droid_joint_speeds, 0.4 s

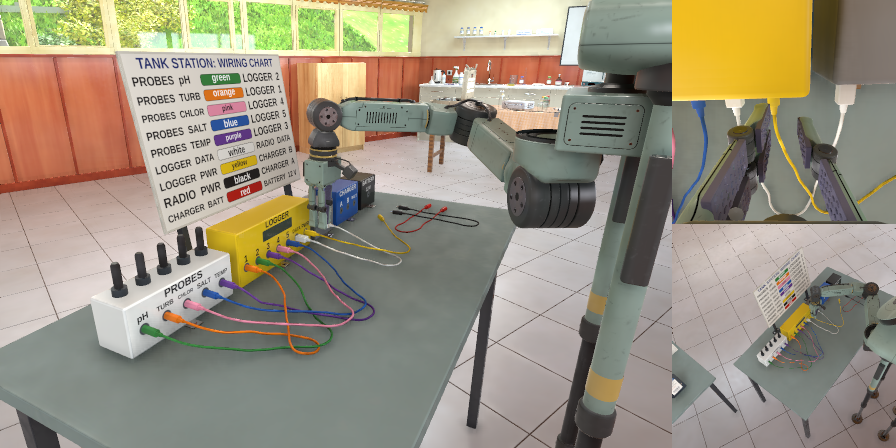R joints 61 102 -83 105 102 -92 47, 713 -64 79, 3 0 -100, -3 -100 0, 25. Torso joints 618. Base. Camera 199 833 436, 44 -83 -34, -88 -47 0

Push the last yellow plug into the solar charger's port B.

[0.43, 0.04, 0.01, -0.05, 0.04, -0.04, 0.28, 0.54, 0.002, 0.000, 0.000, 0.000]
